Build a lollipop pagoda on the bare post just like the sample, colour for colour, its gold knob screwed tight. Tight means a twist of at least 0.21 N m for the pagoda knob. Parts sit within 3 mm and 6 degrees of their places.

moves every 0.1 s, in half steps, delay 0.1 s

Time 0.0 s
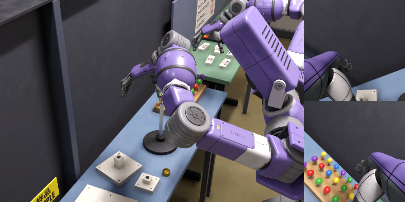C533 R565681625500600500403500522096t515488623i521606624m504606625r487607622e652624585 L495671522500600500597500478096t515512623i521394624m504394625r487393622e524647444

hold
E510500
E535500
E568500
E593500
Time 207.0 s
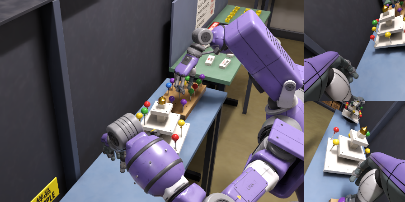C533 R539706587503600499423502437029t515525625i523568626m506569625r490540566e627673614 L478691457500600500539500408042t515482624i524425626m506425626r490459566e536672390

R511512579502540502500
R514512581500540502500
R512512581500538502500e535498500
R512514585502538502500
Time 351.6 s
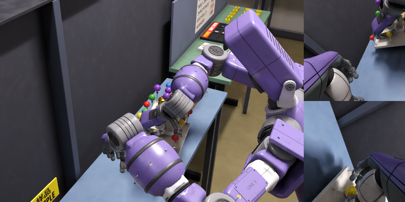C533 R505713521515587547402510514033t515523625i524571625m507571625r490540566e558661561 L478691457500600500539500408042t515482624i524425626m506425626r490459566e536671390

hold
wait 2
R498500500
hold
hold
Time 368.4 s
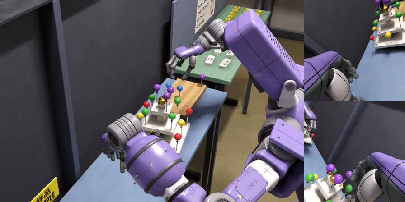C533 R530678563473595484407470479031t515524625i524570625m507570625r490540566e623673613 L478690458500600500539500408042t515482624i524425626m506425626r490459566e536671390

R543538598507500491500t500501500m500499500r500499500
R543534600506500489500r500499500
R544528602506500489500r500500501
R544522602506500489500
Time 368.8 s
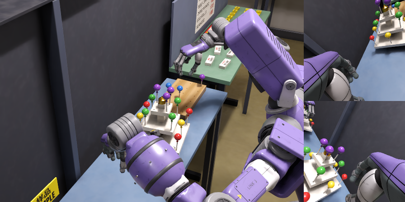C533 R539685584480597488405478478028t515526624i523568625m507568625r490540566e637676613 L478691457500600500539500408042t515482624i524425626m506425626r490459566e536671390

R544520604506500489500
R544520604506500489500
R544522604506500489500
R543524600506502489500
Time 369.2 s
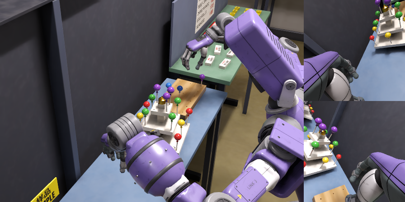C533 R549689606487599492404485477028t515525625i523568625m507568625r490540567e645677612 L478691457500600500539500408042t515482624i524425626m506425626r490459566e536671390

R543528600506502489500
R543534598507500491500
R540544595507500491500
R537560585507500491500
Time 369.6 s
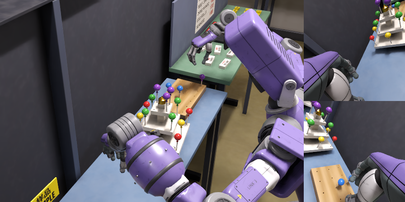C533 R558696627494600496403493477028t515525625i523568625m507568625r490540567e647678612 L478691457500600500539500408042t515482624i524425626m506425626r490459566e536671390

R531572574507500491500
R521580553505500493500
R511574531503500495500
R506546511
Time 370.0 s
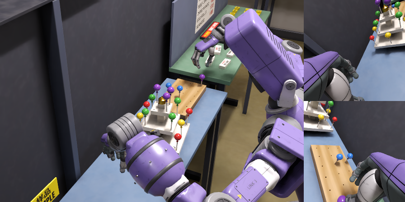C533 R564711640499600499403499477028t515525625i523568625m507568625r490540567e648680612 L478691458500600500539500408042t515482624i524425626m506425626r490459566e536671390

R503520504e506494501
R500502500502502500500
hold
hold
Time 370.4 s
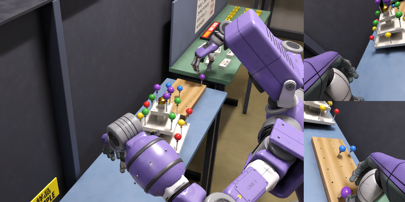C533 R564715641500600500403500478028t515525625i523568625m507568625r490540567e649679612 L478691457500600500539500408042t515482624i524425626m506425626r490459566e536671390

R500510498
R500520498
R500528500
R500530500
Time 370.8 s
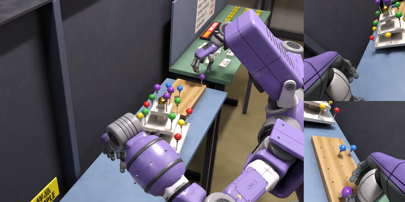C533 R564718641500600500403500478028t515525625i523568625m507568625r490540567e649680611 L478691457500600500539500408042t515482624i524425626m506425626r490459566e536671390

R500524500
R500516500t500503500i501498500m500497500
R500508500t500506500i501495500m500495500
R500506500i500495500
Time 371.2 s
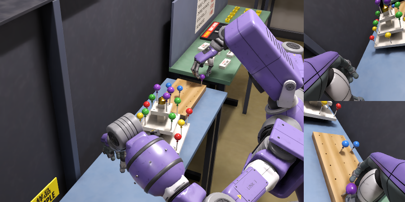C533 R564722641500600500403500478026t515526625i524567625m507567625r490540567e649680611 L478691457500600500539500408042t515482624i524425626m506425626r490459566e536671390

Rt500505500i500495500m500495500
Rt500502500i499499500m500499500
Rt500507498i499498499m499498499r500500498
Rt501511496i499497498m499497498r500500497
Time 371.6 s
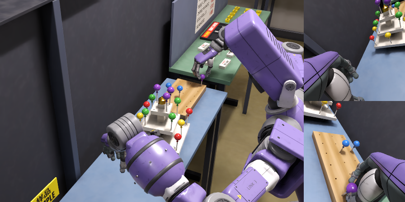C533 R564722641500600500403500478021t515529625i524564626m507564626r490540567e649680611 L478691457500600500539500408042t515482624i524425626m506425626r490459566e536671390

Rt501510497i500496499r500500497
Ri500494499m500495499r500500497
Rr500500497
Rr500500497
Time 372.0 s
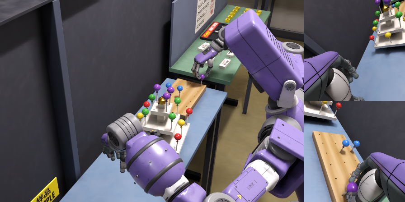C533 R564723641500600500403500478019t515531624i524564625m506564625r490540563e649680611 L478691457500600500539500408042t515482624i524425626m506425626r490459566e536671390

R500496500
R500474498m500495498r500500497
R493448495500498500500
R466438479500496500500
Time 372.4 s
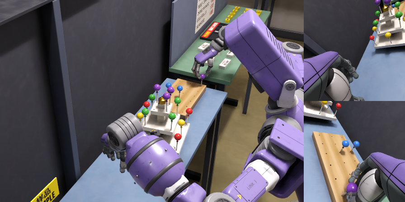C533 R564719641500600500403500478019t515530624i524563626m506563625r490540559e649680612 L478691458500600500539500408042t515482624i524425626m506425626r490459566e536671390

R437442462500494500500r500501498
R416448449500490500500
R412452446500490500500
R409454442500488500500r500501499
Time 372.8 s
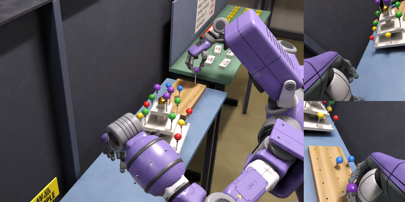C533 R551707633500600500404500472019t515530624i524563626m506563625r490541557e635679614 L478691457500600500539500408042t515482624i524425626m506425626r490459566e536671390

R411456442500488500500e413482501
R409454440500488502500
R409452440502486502500r500501499
R411452440500486500500
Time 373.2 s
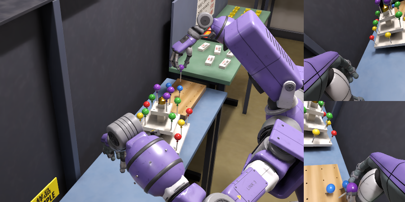C533 R532698620500600500407500464019t515530624i524563626m506563625r490542556e617676613 L478691457500600500539500408042t515482624i524425626m506425626r490459566e536672390

R412452438500486500500
R418450437500486502500
R420444433500484502500
R429446427500486500500
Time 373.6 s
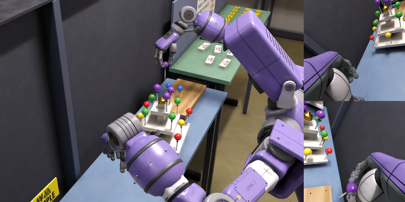C533 R514687608500600500411500454019t515530624i524563626m506563625r490543555e596669606 L478691457500600500539500408042t515482624i524425626m506425626r490459566e536672390

R435448418502486500500e429454451
R450454409502486502500
R461458401500486502500
R476470395500486500500
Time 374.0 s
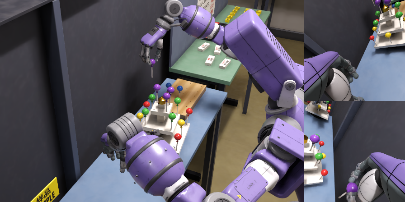C533 R502677590500600500416500445019t515530624i524563626m506563625r490543555e584662596 L478691457500600500539500408042t515482624i524425626m506425626r490459566e536671390

R485476387500486500500
R493486386500488500500e481490481
R497492385498488500500
R502498382498488500500
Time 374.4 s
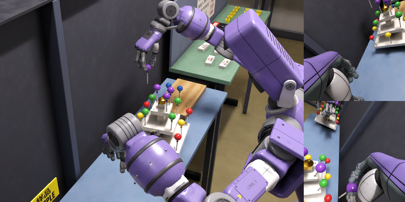C533 R499673566500600501422501438019t515530624i524563626m506563625r490543555e579660591 L478690457500600500539500408042t515482624i524425626m506425626r490459566e536671390

R503502388498490500500
R506508402500492500500
R505512422500494500500
R504510455
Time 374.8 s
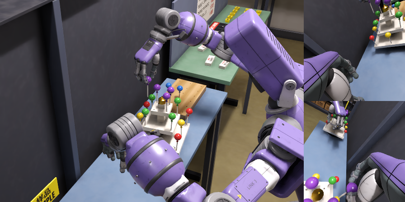C533 R500673544500600501426500432019t515530624i524563626m506563625r490543555e574661587 L478691457500600500539500408042t515482624i524425626m506425626r490459566e536671390

R502504486498498500500
hold
hold
R508494497
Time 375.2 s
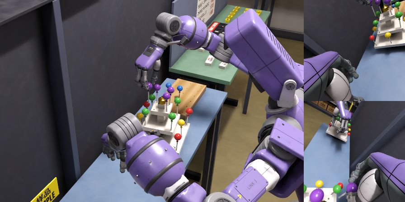C533 R500674541500600500427500431019t515530624i524563626m506563625r490543555e574661587 L478691458500600500539500408042t515482624i524425626m506425626r490459566e536671390

R515492493
R519496493e512492510
R519506493
R513518494
